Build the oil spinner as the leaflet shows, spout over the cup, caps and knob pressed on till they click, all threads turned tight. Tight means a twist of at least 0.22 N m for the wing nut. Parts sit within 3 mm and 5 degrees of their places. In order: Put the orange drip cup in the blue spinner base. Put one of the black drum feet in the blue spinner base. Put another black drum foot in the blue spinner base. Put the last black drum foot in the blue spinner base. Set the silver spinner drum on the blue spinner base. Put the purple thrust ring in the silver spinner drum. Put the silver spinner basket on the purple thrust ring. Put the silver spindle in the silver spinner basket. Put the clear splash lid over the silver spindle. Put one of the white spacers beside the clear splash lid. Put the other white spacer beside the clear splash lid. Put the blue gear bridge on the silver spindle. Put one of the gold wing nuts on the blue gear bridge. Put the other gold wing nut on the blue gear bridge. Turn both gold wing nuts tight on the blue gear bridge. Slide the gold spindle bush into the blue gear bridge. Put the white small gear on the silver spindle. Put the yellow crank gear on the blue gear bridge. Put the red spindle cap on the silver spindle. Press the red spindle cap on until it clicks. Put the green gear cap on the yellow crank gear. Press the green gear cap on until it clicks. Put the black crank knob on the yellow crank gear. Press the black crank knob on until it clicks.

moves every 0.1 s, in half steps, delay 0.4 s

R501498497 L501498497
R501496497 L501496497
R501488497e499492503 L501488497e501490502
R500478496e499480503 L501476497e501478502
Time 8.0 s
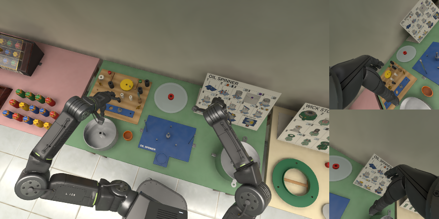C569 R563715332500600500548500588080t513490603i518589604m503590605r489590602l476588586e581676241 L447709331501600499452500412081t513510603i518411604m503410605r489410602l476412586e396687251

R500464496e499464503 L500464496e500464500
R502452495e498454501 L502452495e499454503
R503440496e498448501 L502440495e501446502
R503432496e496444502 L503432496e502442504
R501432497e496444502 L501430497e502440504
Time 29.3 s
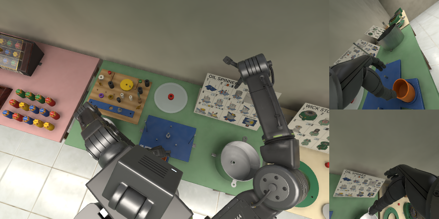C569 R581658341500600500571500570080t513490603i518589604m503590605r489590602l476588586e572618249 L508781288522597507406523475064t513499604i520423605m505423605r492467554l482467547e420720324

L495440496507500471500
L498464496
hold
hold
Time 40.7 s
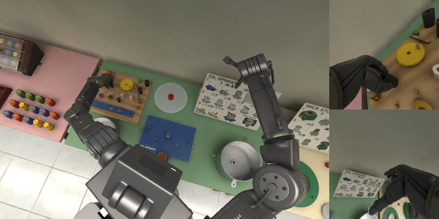C569 R581658342500600500571500570080t513490603i518589604m503590605r489590602l476588586e572618248 L422796407500600500472500404023t513480604i520444605m505443605r492465548l482466543e410716319

L593474392500542500500
L600476386500544500500
L601476385499544498500
L602476387499544498500
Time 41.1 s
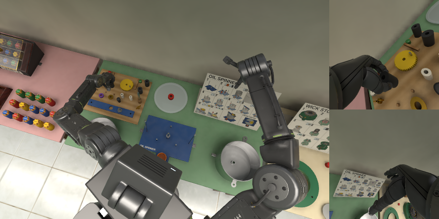C569 R581658341500600500571500570080t513490603i518589604m503590605r489590602l476588586e572618248 L428788400499600501458500409023t513480604i520444605m505443605r491465547l482465543e401711312

L602476387499544498500
L607476391499546498500
L611476394497546499500
L617476402497546499500
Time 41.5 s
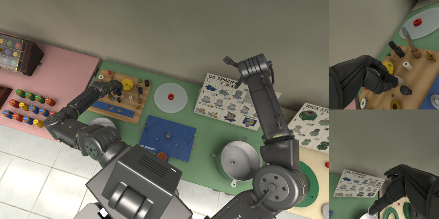C569 R581658341500600500571500570080t513490603i518589604m503590605r489590602l476588586e572618248 L443784382499600501438500421023t513480604i520444605m505443605r491465547l482465543e396709304

L621474409497546499500
L628474416499546498500
L630472424499546498500
L633472431499546498500
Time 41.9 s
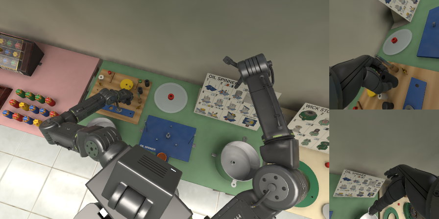C569 R581658341500600500571500570080t513490603i518589604m503590605r489590602l476588586e572618249 L458781368499600501423500436023t513480604i520444605m505443605r491465547l482465543e394708302

L637472438499546498500
L640472444499546498500
L641472450499546498500
L641472453500546500500t501480494r500499500e602558553
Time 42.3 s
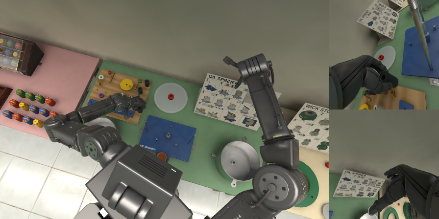C569 R581658341500600500571500570080t513490603i518589604m503590605r489590602l476588586e572618249 L477777354499600501410499457023t513480604i520444605m505443605r491465547l482465543e397710306

L635478456500546500500
L619500460501544497500
L595528469501544497500
L564566479499544498500
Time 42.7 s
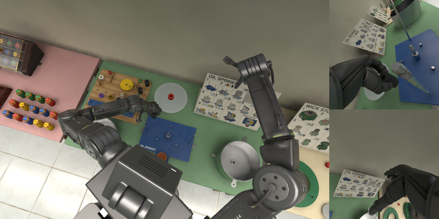C569 R581658341500600500571500570080t513490603i518589604m503590605r489590602l476588586e572618249 L501773344499600500401499484023t513480604i520444605m505443605r491465547l482465543e412719317

L536594487500542500500
L517598493500532500500
L504582495502522499500
L501552497
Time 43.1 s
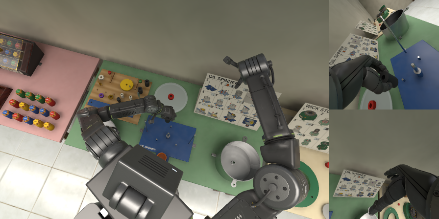C569 R581658341500600500571500570080t513490603i518589604m503590605r489590602l476588586e572618248 L518773338500600500400500505023t512480604i520444605m505443605r491464547l482465543e423725321

L499526498502506499500
hold
hold
hold
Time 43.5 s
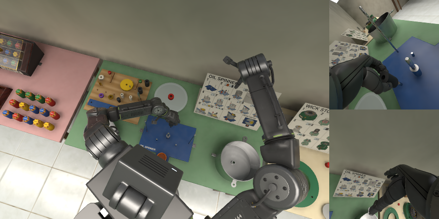C569 R581658342500600500571500570080t513490603i518589604m503590605r489590602l476588586e572618248 L522789337500600500403500525023t512480604i520444605m505443605r491464547l482465543e432729322

L501498497500500500500
Le501494511
Le499476532
L501498497e499460553
L500498496e502448565
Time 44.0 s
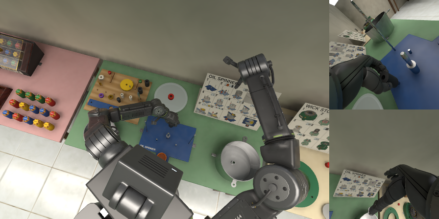C569 R581658341500600500571500570080t513490603i518589604m503590605r489590602l476588586e572618248 L522791337500600501404500527023t512480604i520444605m505443605r491464547l482465543e433729322

Le504444566
Le510442563
Le513446557
hold
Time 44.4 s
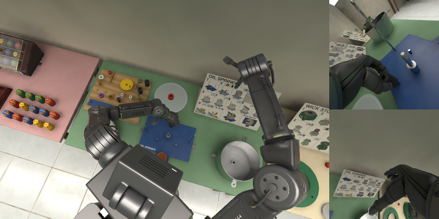C569 R581658341500600500571500570080t513490603i518589604m503590605r489590602l476588586e572618248 L522791337500600501404500527023t512480604i520444605m505443605r491464547l482465543e432724328

hold
Le506488511
hold
hold
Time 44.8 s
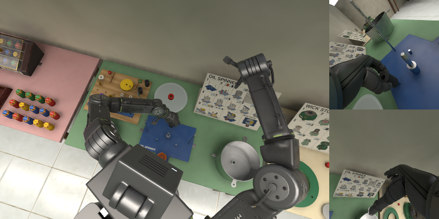C569 R581658341500600500571500570080t513490603i518589604m503590605r489590602l476588586e572618248 L522791337500600501404500527023t512480604i520444605m505443605r491464547l482465543e434716337

hold
L499500498
L498506496496500497500
L497512495
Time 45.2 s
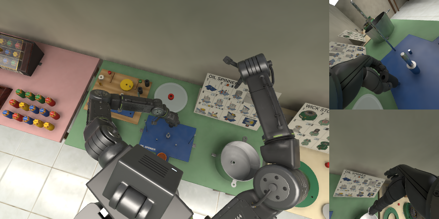C569 R581658341500600500571500570080t513490603i518589604m503590605r489590602l476588586e572618248 L522791337500600501404500526023t512480604i520444605m505443605r491464547l482465543e434714338

L497516495496500497500
L499518494
L500524496
L500528496
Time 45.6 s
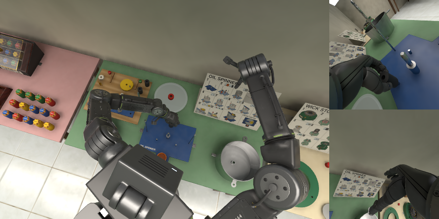C569 R581658341500600500571500570080t513490603i518589604m503590605r489590602l476588586e572618248 L522791337500600500404500526023t512480604i520444605m505443605r491464547l482465543e434714338

L498528496
L499524498
hold
L501506497
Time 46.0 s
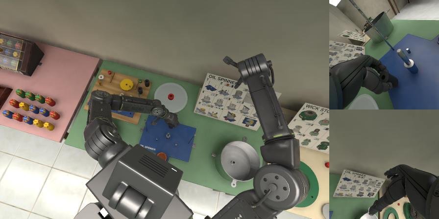C569 R581658341500600500571500570080t513490603i518589604m503590605r489590602l476588586e572618248 L522796337501600498404502526023t512480604i520444605m505443605r491464547l482465543e435716337

hold
hold
hold
hold
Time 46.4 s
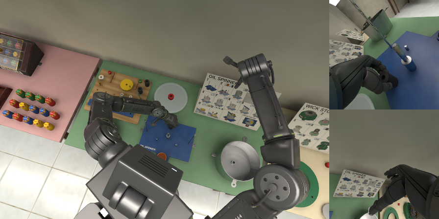C569 R581658341500600500571500570080t513490603i518589604m503590605r489590602l476588586e572618248 L522799337501600498404502526023t512480604i520444605m505443605r491464547l482465543e436717336

hold
L499500498
hold
hold
L501500497
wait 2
Lt501490498i499506499m500505498
L499498498t500499500i500501500m500501500
L499496498t500501500i500499500m500499500
L499492498t500501500i500498500m500498500
L501474497t500501500i500498500m500498500
L501456497500496500500t500502500i500497500m500497500
L500446504500490500500t500506500i500492500m500493500r500502502l500501503
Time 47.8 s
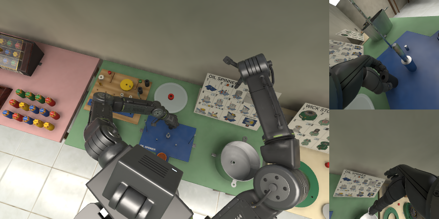C569 R581658341500600500571500570080t513490603i518589604m503590605r489590602l476588586e572618248 L522799337501600498404502526025t512481604i520444606m505443605r491464547l482465543e436717336

L501450518500482500500m500494500r500501503
L500468550500474500500t501503500r500502506l501502505
L500486580500468500500m501499500l500500503
L496502609500460500500r500500503l500500503
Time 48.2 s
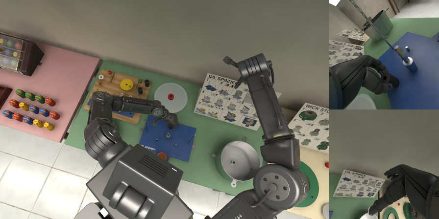C569 R581658342500600500571500570080t513490603i518589604m503590605r489590602l476588586e572618248 L522796337501600498403502526029t512482604i520441606m505440605r491464547l482465543e435716337

L490508624500456500500r500500502l500500501
L474512624500452500500r500500502l500500501
L454512612503450501500
L426514590503450501500l501500501
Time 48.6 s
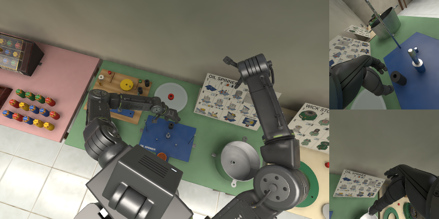C569 R581658341500600500571500570080t513490603i518589604m503590605r489590602l476588586e572618248 L522790345501600498401501512040t513487604i520434606m505434605r491466553l482466547e434713339

L409516568503452501500
L409514546503460501500
L423512526501470502500
L449506512500482500500l500501501
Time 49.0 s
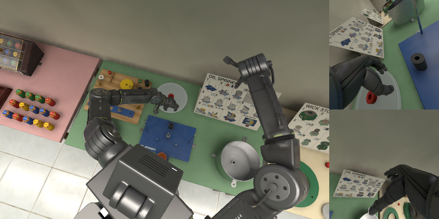C569 R581658342500600500571500570080t513490603i518589604m503590605r489590602l476588586e572618248 L519792363501600498401501489040t513487604i520434606m506434605r491466555l481466549e434713339

hold
hold
hold
hold
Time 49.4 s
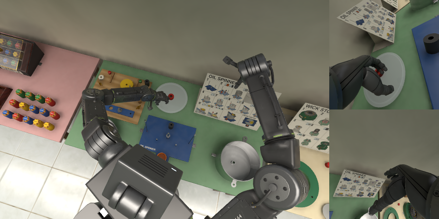C569 R580658341500600500571500570080t513490603i518589604m503590605r489590602l476588586e572618248 L506794372501600499406501466040t513487604i520434606m506434605r491466555l482467549e427711337

hold
B503498503
B511491511
B522481523
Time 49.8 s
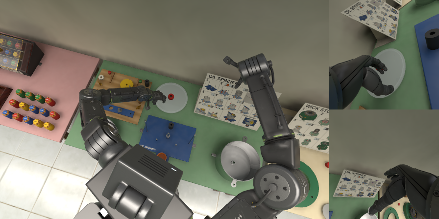C569 R581658341500600500571500570080t513490603i518589604m503590605r489590602l476588586e572618248 L502795373501600499407501463040t513487604i520434606m506434605r491466555l482468550e425710337

L506500499501500502500 B533472535
B541466543
L508500498 B546463547
B547463548
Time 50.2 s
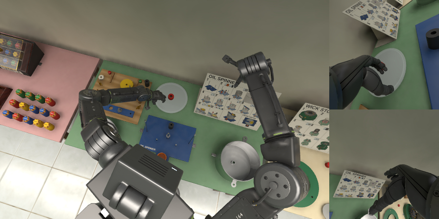C569 R581657345501600500569500573080t513490603i518589604m503590605r489590602l476588586e577618252 L502795374502600499408501460040t513487604i520434606m506434605r491466555l482468550e428710335

B544465545
B537470539
B528477530
B517486518
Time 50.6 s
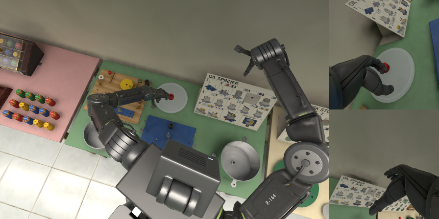C569 R591658358500600500560500580080t513490603i518589604m503590605r489590602l476588586e592618263 L508795378501600500414501450040t513487604i520434606m506434605r491466555l482468550e435711331

hold
hold
hold
hold
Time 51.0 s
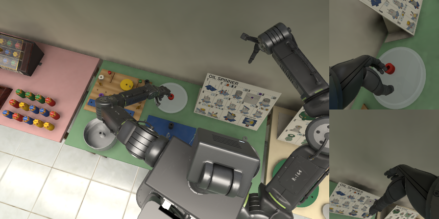C569 R595658372500600500551500586080t513490603i518589604m503590605r489590602l476588586e609617279 L511795383501600500420500440040t513487604i520434606m506434605r491466555l482468550e444710327

hold
hold
hold
hold
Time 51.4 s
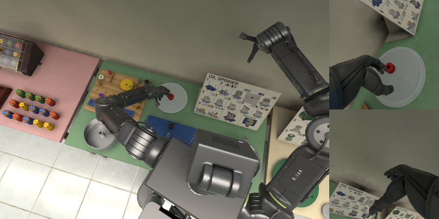C569 R593657371500600500551500586080t513490603i518589604m503590605r489590602l476588586e609618279 L509795382501600500420501440040t513487604i520434606m506434605r491466555l482468550e444710327

hold
hold
hold
hold
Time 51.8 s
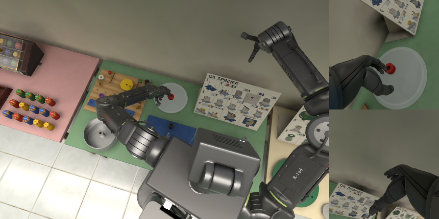C569 R595658372500600500551500586080t513490603i518589604m503590605r489590602l476588586e609618279 L510795383501600500420501440040t513487604i520434606m506434605r491466555l482468550e445710328

hold
L490494508500494500500t500501500i500499500m500499500
L476490522500486500500t500504500i500497500m500496500
L454484541500474500500
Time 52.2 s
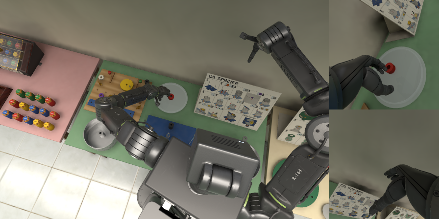C569 R594658372500600500551500586080t513490603i518589604m503590605r489590602l476588586e609618279 L510795383501600500420501440040t513487604i520434606m506434605r491466555l482468550e445710328

L440480558500464500500
L430476568501458502500t500501500
L425474575501454502500
L421474577501452502500
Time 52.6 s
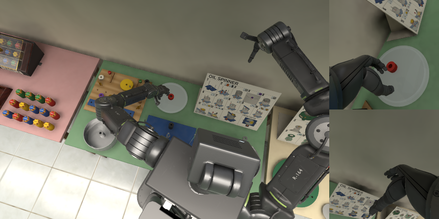C569 R594658371500600500551500586080t513490603i518589604m503590605r489590602l476588586e609618279 L507794386501600499423501436045t513489604i520432606m506432605r491466555l482468550e444710328

L421474577501452502500
L424476574501454502500
L430478568501456502500
L446492555501462502500
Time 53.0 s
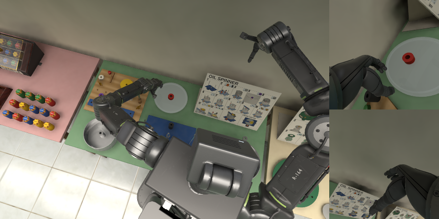C569 R594658372500600500551500586080t513490603i518589604m503590605r489590602l476588586e609618279 L496790398501600500441500419047t513491604i520431606m506431605r491466555l482468550e443708328

L463510536501468502500
L481526520501476502500
L492532507501484502500
L498524501
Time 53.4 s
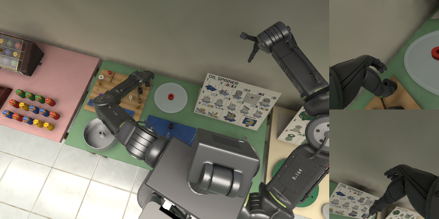C569 R594658372500600500551500586080t513490603i518589604m503590605r489590602l476588586e609618279 L485788408501600499460500408047t513491604i520431606m506431605r491466555l482468550e444708329

hold
hold
hold
hold
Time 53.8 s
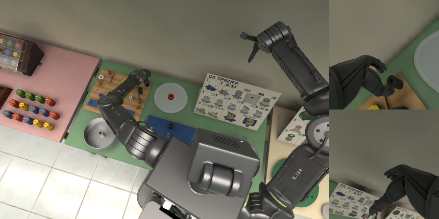C569 R594658372500600500551500586080t513490603i518589604m503590605r489590602l476588586e609618279 L482792412500600500472500404047t513491604i520431606m506431605r491466555l482468550e449712329

L502516495500498500500t500497500i500503500m500503500
L501534493t500495500i500505500m500505500
L501540493t500495500m500505500
L500534496t500495500i500505500m500505500
Lt500496500i500506500m500505500
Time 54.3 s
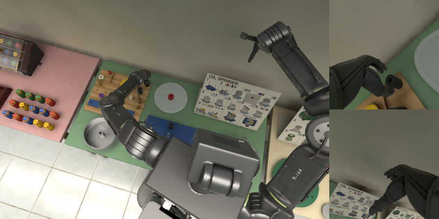C569 R594658372500600500551500586080t513490603i518589604m503590605r489590602l476588586e609618279 L482793412500600500473500404047t513491604i520431606m506431605r491466555l482468550e449713329

L501508497t500496500i500506500m500505500
Lt500496500i500507500m500505500
Lt500496500i500507500m500505500
Lt500496500i500507500m500505500
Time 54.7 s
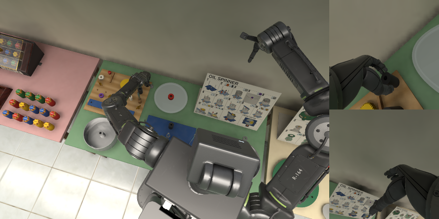C569 R594658372500600500551500586080t513490603i518589604m503590605r489590602l476588586e609618279 L482798412500600499474499404037t513486604i520436606m506436605r491466555l482468550e452715330

Lt500501500i500501499m500506500
Lt500492498i499505498m500503498
Lt501483496i499508497m499505497r500500498l501500498
L500486496
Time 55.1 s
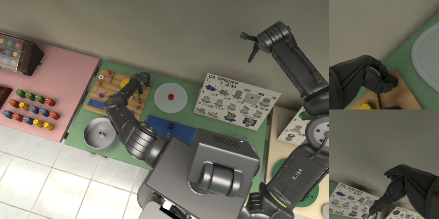C569 R594658372500600500551500586080t513490603i518589604m503590605r489590602l476588586e609618279 L482800412500600500474500404026t513482605i520444606m506442606r491466555l482468550e454716330

L500464496m500506498r500500497
L507448492501504502500m500507498l501500498
L520442487500508500500i498508498r500500498
L545448473500512500500r500500498l500500498
